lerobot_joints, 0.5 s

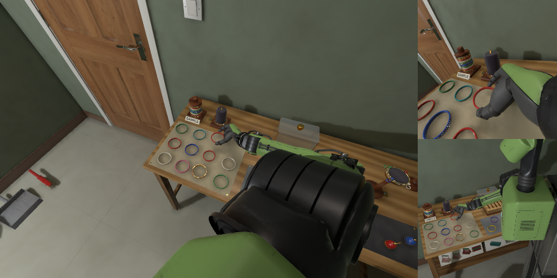R joints -24 48 86 -11 115, 429 -469 43, 60 38 -70, 54 -84 0, 41, tips 16 8 125, 15 85 125, 6 44 68, -10 41 60. Torso joints 772. Base. Head -46 54. Camera 101 -53 736, 41 -43 -80, -72 -69 0
{"j1.pos": -24.2, "j2.pos": 48.2, "j3.pos": 85.7, "j4.pos": -11.3, "j5.pos": 114.7, "grip.pos": 43, "thumb_x.pos": 15.8, "thumb_y.pos": 7.8, "thumb_z.pos": 124.8, "index_x.pos": 14.6, "index_y.pos": 84.9, "index_z.pos": 125.3, "middle_x.pos": 6.5, "middle_y.pos": 43.7, "middle_z.pos": 68.3, "ring_x.pos": -9.7, "ring_y.pos": 41.1, "ring_z.pos": 60.1, "t1.pos": 771.9, "forward.pos": 0.0, "left.pos": 0.0, "turn_left.pos": 0.0, "pan.pos": -46.3, "tilt.pos": 53.5}

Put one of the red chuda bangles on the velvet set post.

{"j1.pos": -27.0, "j2.pos": 63.2, "j3.pos": 92.4, "j4.pos": -19.8, "j5.pos": 133.0, "grip.pos": 28, "thumb_x.pos": 15.7, "thumb_y.pos": 10.7, "thumb_z.pos": 124.8, "index_x.pos": 14.8, "index_y.pos": 81.6, "index_z.pos": 125.4, "middle_x.pos": 6.5, "middle_y.pos": 43.7, "middle_z.pos": 68.4, "ring_x.pos": -9.7, "ring_y.pos": 41.1, "ring_z.pos": 60.0, "t1.pos": 771.7, "forward.pos": 0.0, "left.pos": 0.0, "turn_left.pos": 0.0, "pan.pos": -46.3, "tilt.pos": 53.5}
